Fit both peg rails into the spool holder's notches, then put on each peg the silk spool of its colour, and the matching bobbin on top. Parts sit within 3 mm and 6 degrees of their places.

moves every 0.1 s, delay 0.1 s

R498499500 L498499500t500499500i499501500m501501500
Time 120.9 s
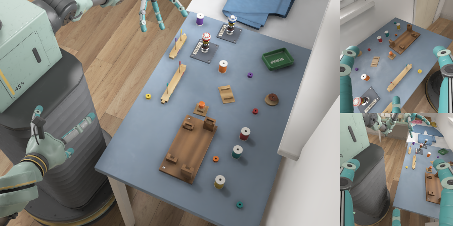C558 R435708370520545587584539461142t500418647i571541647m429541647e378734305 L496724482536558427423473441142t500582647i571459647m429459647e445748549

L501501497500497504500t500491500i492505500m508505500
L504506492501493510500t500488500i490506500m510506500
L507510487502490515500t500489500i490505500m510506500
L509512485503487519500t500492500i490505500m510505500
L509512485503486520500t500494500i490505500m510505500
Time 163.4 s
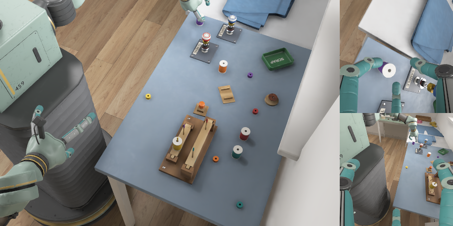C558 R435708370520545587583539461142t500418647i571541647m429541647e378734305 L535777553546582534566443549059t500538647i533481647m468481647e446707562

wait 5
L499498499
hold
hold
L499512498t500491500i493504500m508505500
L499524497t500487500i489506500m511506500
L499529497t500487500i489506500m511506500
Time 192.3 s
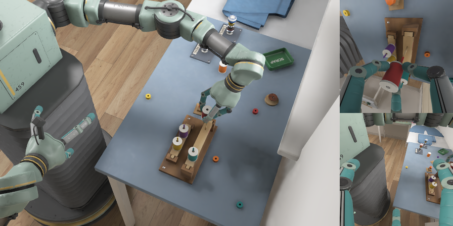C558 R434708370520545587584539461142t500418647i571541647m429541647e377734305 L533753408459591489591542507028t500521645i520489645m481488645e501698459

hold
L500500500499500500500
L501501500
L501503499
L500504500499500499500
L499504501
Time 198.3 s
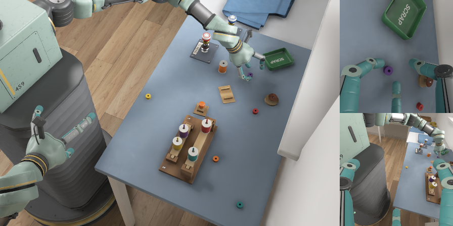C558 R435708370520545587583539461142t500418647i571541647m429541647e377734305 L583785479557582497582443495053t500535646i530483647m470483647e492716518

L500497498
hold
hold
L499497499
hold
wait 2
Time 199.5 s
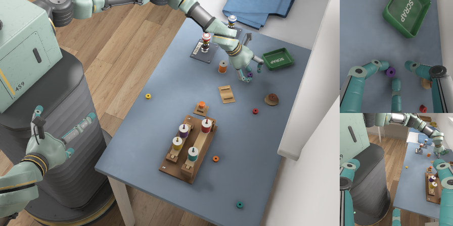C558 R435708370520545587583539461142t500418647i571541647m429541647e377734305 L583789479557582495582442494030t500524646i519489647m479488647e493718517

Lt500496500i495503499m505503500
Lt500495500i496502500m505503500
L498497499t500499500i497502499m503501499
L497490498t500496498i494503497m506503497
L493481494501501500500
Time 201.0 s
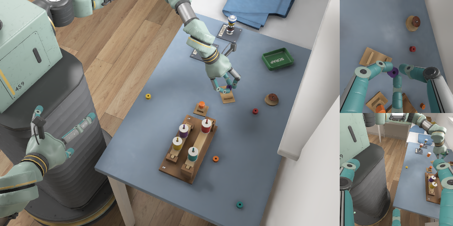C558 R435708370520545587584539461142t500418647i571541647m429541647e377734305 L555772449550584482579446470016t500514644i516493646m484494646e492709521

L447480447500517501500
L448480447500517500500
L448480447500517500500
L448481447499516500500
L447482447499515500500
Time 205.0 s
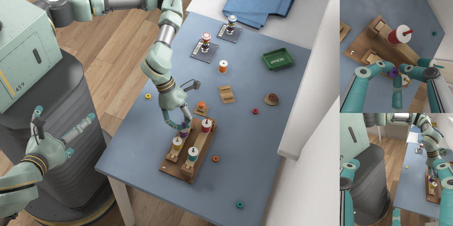C558 R435708370520545587584539461142t500418647i571541647m429541647e378734305 L514767407539584462561445442016t500514644i516493646m484494646e500709499

L499506501
hold
hold
hold
hold
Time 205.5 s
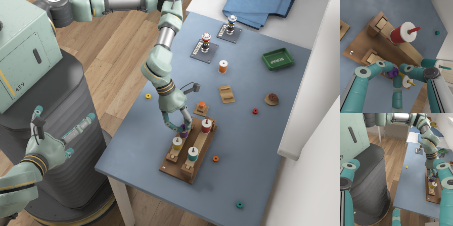C558 R435708370520545587584539461142t500418647i571541647m429541647e378734305 L514770407539584462561445442016t500514644i516493646m484494646e500711499

hold
hold
hold
L499499500
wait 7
L499498500
L499497500t500503501i497499499m503499499
Lt500512502i505494500m495494500
L499494501t500518502i512490501m487490501
L499485501t500517501i514490500m486490500
L500473501i512492500
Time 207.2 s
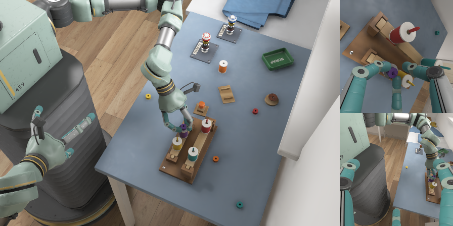C558 R435708370520545587584539461142t500418647i571541647m429541647e378734305 L514770407539584462561445442030t500524646i520489646m480489646e500711498

L504456502500498500500i506496500
L510444504501495500500i502499500
L524444510501492500500
L539453517501490501500e497472509
L553472523501489501500
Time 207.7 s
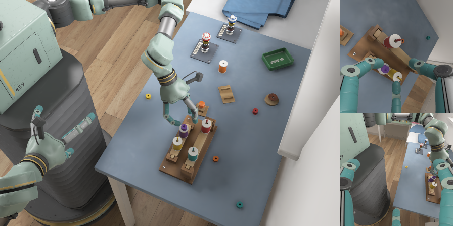C558 R434708370520545587584539461142t500418647i571541647m429541647e378734305 L517755408541584464563446444054t500535646i531482646m470483646e500702499

L562489526500489500500
L565504528500488500500
L566514528500488499500
L564520528500487499500
L564523528500487498500
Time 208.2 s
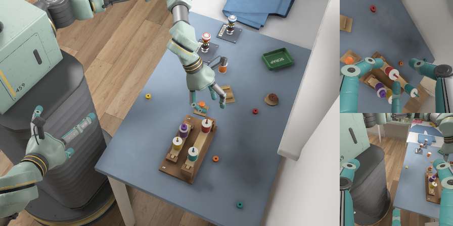C558 R435708370520545587583539461142t500418647i571541647m429541647e378734305 L542751418545585471572447455054t500535646i531482646m470483646e499701504

L563526527500487498500
L562528527500487498500
L560532526500487498500
L557537525500488498500
L552543522499488498500
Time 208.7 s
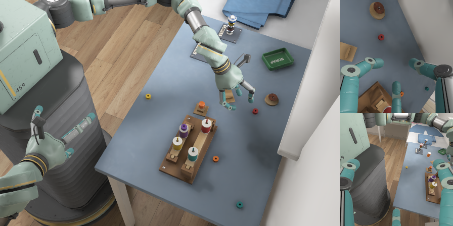C558 R435708370520545587583539461142t500418647i571541647m429541647e378734305 L565761428550584479577446467054t500535646i531482646m470483646e500706502

L546549520499489497500
L535552515499490497500
L523551511499492498500e500530474
L512537506e499520481
L504521503500497499500
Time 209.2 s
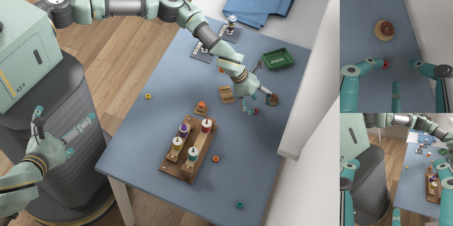C558 R435708370520545587583539461142t500418647i571541647m429541647e378734305 L583781436554583486580444479054t500535646i531482646m470483646e501718492

hold
hold
hold
hold
hold
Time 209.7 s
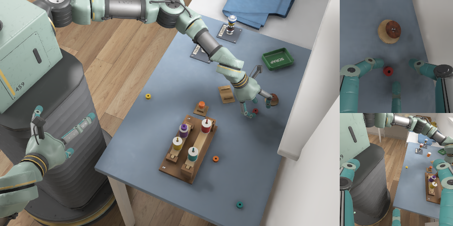C558 R435708370520545587584539461142t500418647i571541647m429541647e378734305 L584785436555582487580443480054t500535646i531482646m470483646e501719491

hold
L498497499
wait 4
L498507500t500492500i494504500m507504500
L498515499499501499500t500488500i490506500m510506500
L498516499t500488500m510506500
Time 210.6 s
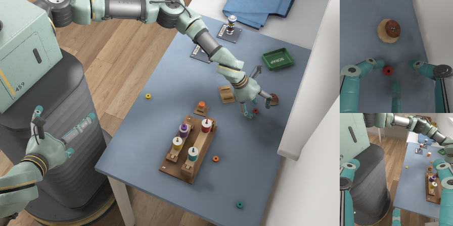C558 R435708370520545587584539461142t500418647i571541647m429541647e378734305 L583787436555582487580443480043t500528647i526485646m474485646e501720491

Lt500488500i490506500m510506500
Lt500495500i490506500m510505500
Lt500495500i494503500m504502500
Lt500496500i496502500m504502500
L498497501t500498499i497501498m503502498
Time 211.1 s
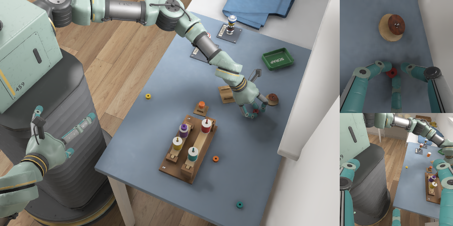C558 R435708370520545587584539461142t500418647i571541647m429541647e378734305 L583790436556582486579442480021t500517647i517491647m483491647e500722490

L498490501t500497498i495502497m506503497
L497480500i495502497
L492464497500503500500
L485452492501505501500
L474446486501508501500
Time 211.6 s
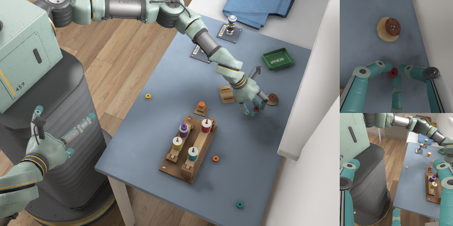C558 R435708370520545587583539461142t500418647i571541647m429541647e378734305 L583784435556582485579442479017t500514645i516493646m484493646e500720492

L464448481501509502500
L456454476501510502500
L451459474501510502500
L447464471501511502500
L445468470501511502500
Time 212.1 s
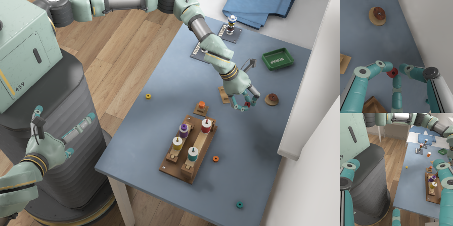C558 R435708370520545587584539461142t500418647i571541647m429541647e378734305 L567764426552583479577444468017t500514645i516493646m484493646e500708499

L443472469501511502500
L442473468500511501500
L442475468500510501500
Re500500500 L442477468500510501500e503485488
L448483471500508501500
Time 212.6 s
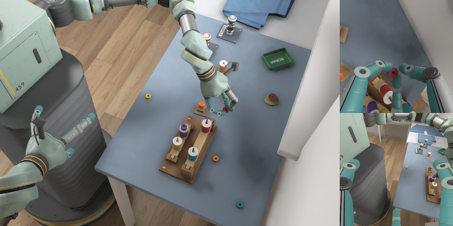C558 R435708370520545587584539461142t500418647i571541647m429541647e378734305 L547755415547584473573446458017t500514645i516493646m484493646e501703499

L456491476500507501500
L470496484
hold
hold
hold
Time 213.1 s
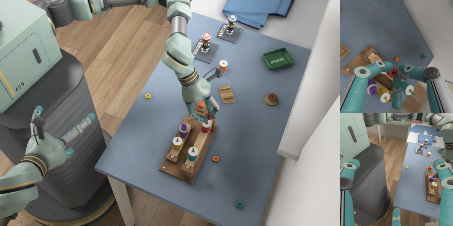C558 R435708370520545587584539461142t500418647i571541647m429541647e378734305 L534753407544584470570446453017t500514645i516493646m484493646e501700495

hold
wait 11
L498501500500500499500
L498503501
L498506501
L499508501500500499500
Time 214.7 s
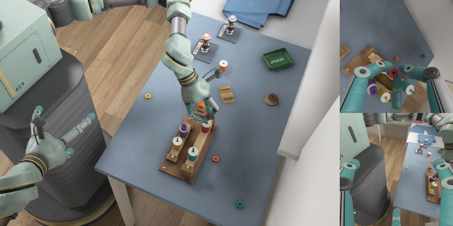C558 R435708370520545587584539461142t500418647i571541647m429541647e378734305 L533754407545584470570446453017t500514645i516493646m484493646e501701495

L499509501
L499510501
L499511500
L499512500
L499512500
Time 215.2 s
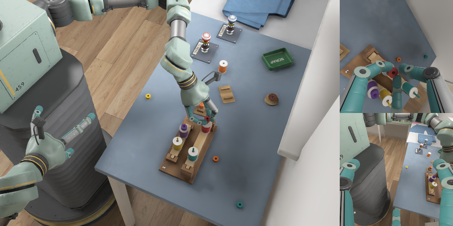C558 R435708370520545587584539461142t500418647i571541647m429541647e378734305 L533757407545584470569446453017t500514645i516493646m484493646e501703495

L499510500
hold
L499502501
hold
hold
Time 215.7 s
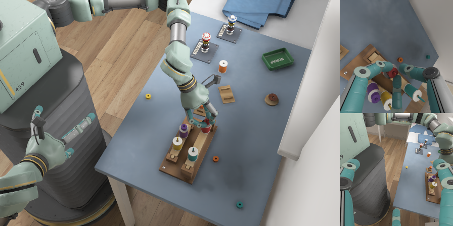C558 R435708370520545587584539461142t500418647i571541647m429541647e378734305 L533761407545584470569445453017t500514645i516493646m484493646e501705495

hold
hold
hold
L499499501
hold
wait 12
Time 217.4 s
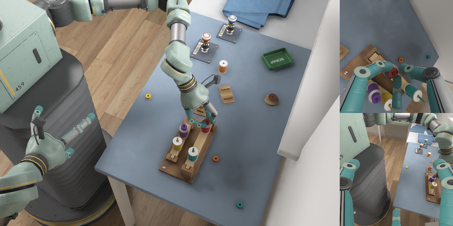C558 R435708370520545587584539461142t500418647i571541647m429541647e378734305 L533761407545584470569445453017t500514645i516493646m484493646e501705495

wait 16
Lt500502501i497500499m503500499
L499497500t500509502i504496500m496496500
Lt500518502i511492501m488491501
L499495501t500518501i513491501m486490501
L499487501
L498477501i506496500
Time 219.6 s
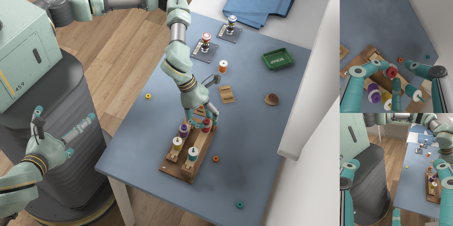C558 R435708370520545587584539461142t500418647i571541647m429541647e378734305 L533761407545584470569445453041t500530647i524486647m476486647e501705495

L492464504t500502500
L483455509
L471454516
L461457522
L456464524
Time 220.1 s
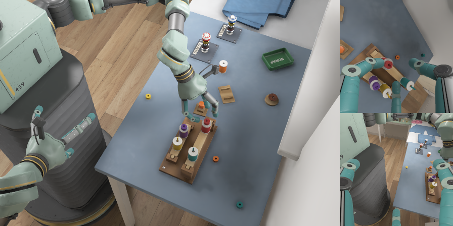C558 R435708370520545587584539461142t500418647i571541647m429541647e378734305 L530749409545584470569445453054t500535647i530483647m470482647e501698498

L458470524
L469479517e495485511
hold
hold
hold
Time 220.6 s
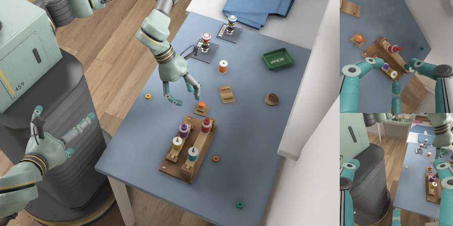C558 R434708370520545587584539461142t500418647i571541647m429541647e378734305 L516738417546584469569445453054t500535647i530483647m470482647e498691504

hold
hold
L499498501500500499500
B500500506
B500500517
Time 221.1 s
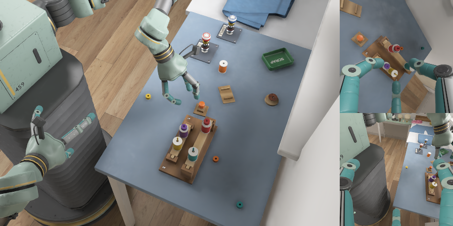C558 R435708370520545587584539461142t500418647i571541647m429541647e378734305 L516738417546584470569445453054t500535647i530483647m470482647e498691504

B500500532
B500500544
B500500555
B500500564
B500500572
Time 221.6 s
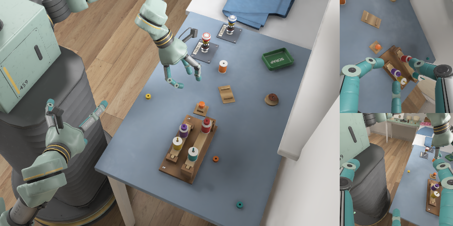C558 R445708381506545589589539475142t500418647i571541647m429541647e399734307 L517738440550584478576445465054t500535647i530483647m470482647e486691524

B500500578
B500500582
B500500583
B500500582
B500500578
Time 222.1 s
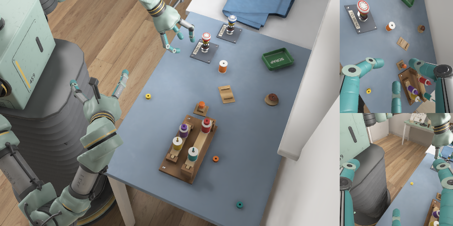C558 R457708401483545588592539498142t500418647i571541647m429541647e428734317 L512738477554583491582445485054t500535647i530483647m470482647e464691547

B500500573
B500500565
B500500556
B500500545
B500500533
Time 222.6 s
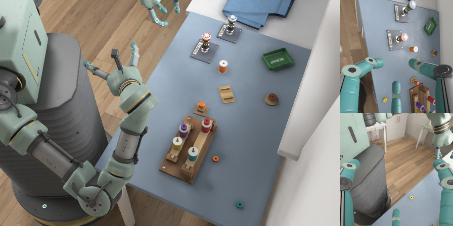C558 R463708421463545581590539520142t500418647i571541647m429541647e456734334 L499738508555583504583445504054t500535647i530483647m470482647e434691566

B500499519
hold
hold
hold
hold
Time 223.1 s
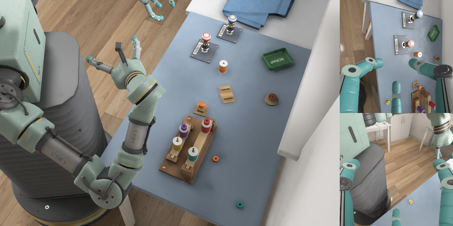C558 R464708425459545580589539524142t500418647i571541647m429541647e462734339 L496738513555583506583445508054t500535647i530483647m470482647e426691569

hold
R503507508495504503500t500502500i498499500m502499500
R508515514490508507500t500511500i491495500m509495500
R512522521485513510500t500512500i490494500m510494500
R513524523483515512500t500510500i491495500m509495500
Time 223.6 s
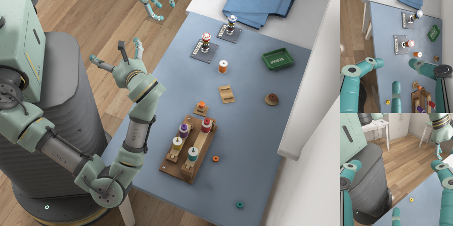C558 R465711427461547579588543518135t500425647i565538647m435538647e462734339 L496738513555583506583445508054t500535647i530483647m470482647e426691569

R512524523483516512500t500507499i491495499m509495499
R512523522484517512500t500506500i491495500m509495500
R511522521484517511500t500505500i491495500m509495500
R511521520484518511500t500506500i490494500m510494500
R511521519485519511500t500507500i490494500m510494500
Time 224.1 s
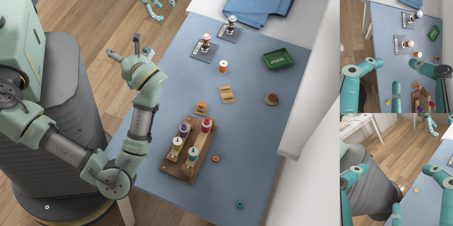C558 R471721436469559574581558488106t500436647i552530647m448530647e466732344 L496738513555584506583445508054t500535647i530483647m470482647e426691569

R511521519485519510500t500508500i490494500m510494500
R511520519486520510500t500508500i490494500m510494500
R510520519486520509500t500508500i490494500m510494500
R509521518487521509500t500508500i490494500m510494500e507502519
R509522516488521509500t500508500i495497500m505497500
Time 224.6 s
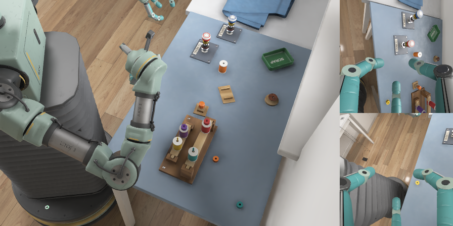C558 R475730444478570568565563457075t500448647i537521647m463521647e469731350 L496738513555583506583445508054t500535647i530483647m470482647e426691569

R507523514488522509500t500511500i495497500m505497500
R506524512489522508500t500512500
R505525511489523508500t500502500i495497499m505497499
R504526510490523507500t500511497i483490494m517490494
R504527508490524507500t500503499i497498499m503498499
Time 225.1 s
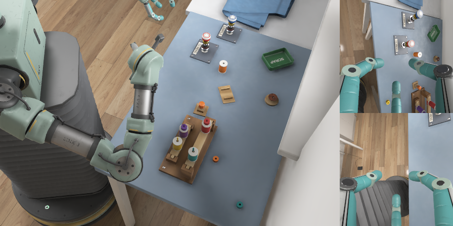C558 R479740449490579561539560430052t500461646i527515646m473515646e471733357 L496738513555583506583445508054t500535647i530483647m470482647e426691569

R503527507491524507500t500512498i490494497m510494497
R502527506492524506500t500499502i509505503m491505503
R501528505492524506500t500499501
R501528505493524505500e498515512
R501529504493525505500e497516513
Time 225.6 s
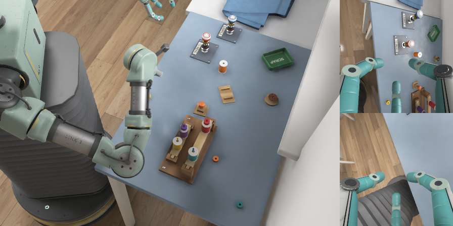C558 R481750452500584554512553416050t500466646i528516646m472516646e471736360 L496738513555584506583445508054t500535647i530483647m470482647e426691569

R501529504494525504500
R500530503494526504500e497512509
R500530503495526503500e499505505
R500531503496526503500e501499502
R500532502497526502500e502496501
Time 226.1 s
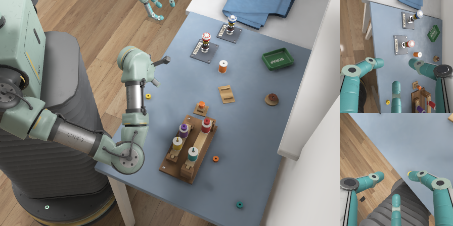C558 R482764453513589544477546414054t500465646i530517647m470517647e470740364 L496738513555583506583445508054t500535647i530483647m470482647e426691569

R500533501497526502500e503496501
R499535501498526502500e502498503
R499536501499526501500e502498505
R498538501499525501500e502499506
R499537500500523500500e500503507
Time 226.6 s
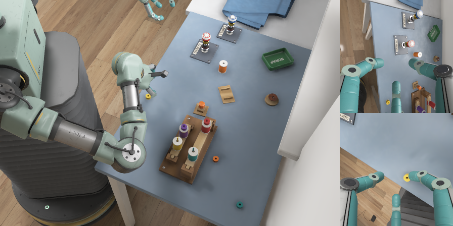C558 R482778454524591535448542426054t500465646i530517647m470517647e471739365 L496738513555583506583445508054t500535647i530483647m470482647e426691569

R499527500500516500500e500503506
hold
R499505499
hold
hold
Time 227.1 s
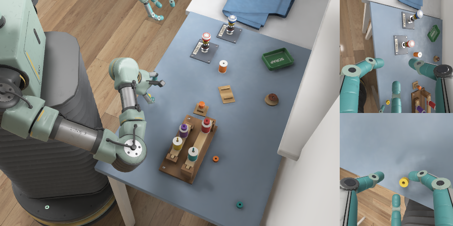C558 R482785454529591531438542434054t500465646i530517647m470517647e471740366 L496738513555584506583445508054t500535647i530483647m470482647e426691569

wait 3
R498498498
hold
hold
R499498499
hold
hold
R500508500t500508500i492496500m508496500e499502500
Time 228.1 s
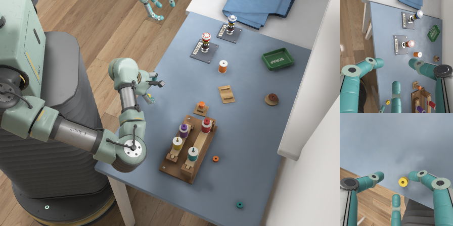C558 R482785454529591531438542434054t500465646i530517647m470517647e471740366 L496738513555583506583445508054t500535647i530483647m470482647e426691569

R500515500t500511500i489494500m511494500e498504500
R499516500t500511500i489494500m511494500e498504500
Rt500511500i489494499m511494499e499503500
R499504499t500502500i498499499m502499499
Rt500504498i494496497m506496497
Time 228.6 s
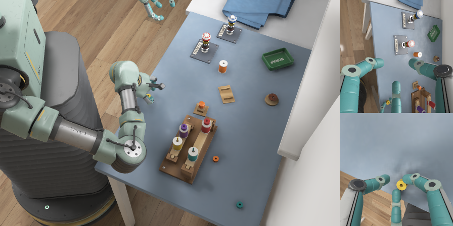C558 R482789454529591531438542434025t500479646i518510647m482510647e470741366 L496738513555584506583445508054t500535647i530483647m470482647e426691569

Rt500505500i496498500m504498500
R500497499500501500500t500504501i497498501m503498501
R501489497i502502501m498502501e505488499
R503479492500503500500t500499500i498500499m502500499e509475496
R510470477500508501500t500502498i494498497m506497497
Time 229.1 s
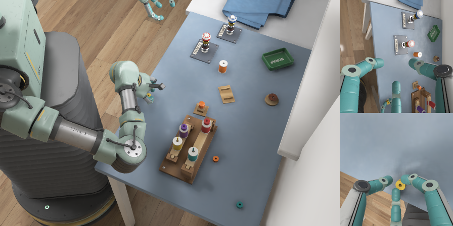C558 R482787453529591531437542434021t500483647i517509647m483510647e472738366 L496738513555583506583445508054t500535647i530483647m470482647e426691569

R517465461499513502500i494497497
R523464446499518503500t500503499i494497498m506497498
R527465438499521503500m506498498
R529467435499524503500
R530469434499525502500
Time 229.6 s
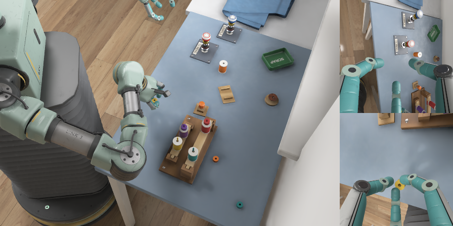C558 R490776437532592524425540447016t500486645i516507646m485507646e472729355 L496738513555583506583445508054t500535647i530483647m470482647e426691569

R530470434499525502500i494499498
R530471433498525501500
R530472433499524500500
R530474434499523500500
R527481439500520499500
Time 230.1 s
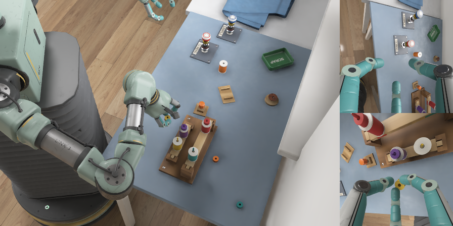C558 R502765412536593511411538474016t500486645i515507646m485507646e466719338 L496738513555583506583445508054t500535647i530483647m470482647e426691569

R524488447500516499500
R515494463
hold
R503499492499502500500
R500499498
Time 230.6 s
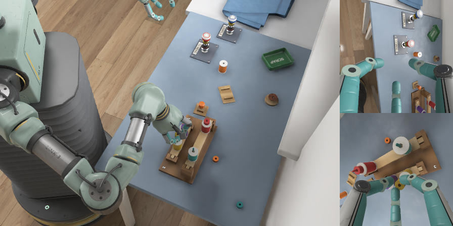C558 R510761395538592505408538489016t500486645i515507646m485507646e460715328 L496738513555583506583445508054t500535647i530483647m470482647e426691569

hold
hold
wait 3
R499499501
hold
hold
